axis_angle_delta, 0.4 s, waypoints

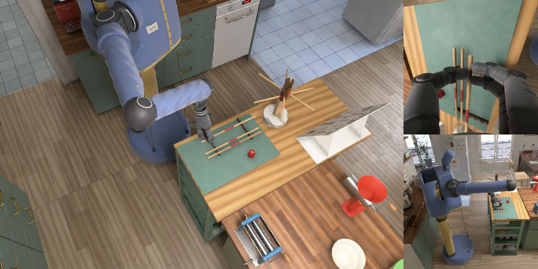R 639 -216 974, 34 -15 -93, -85 38 -37, 2, tips 0 -14 159, 15 10 161, -15 10 160. Base. Camera 1076 -909 2419, -28 42 -86, 80 60 3

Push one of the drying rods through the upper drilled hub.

position: 2.1 0.3 2.4; rotation: 0.19 -0.37 0.91 1.1; gripper: 0.0; thumb: 0.0 1.2 -0.8; index: 0.0 -1.0 -0.6; middle: 0.0 -0.9 -0.5
base: 0.0 0.0 0.0
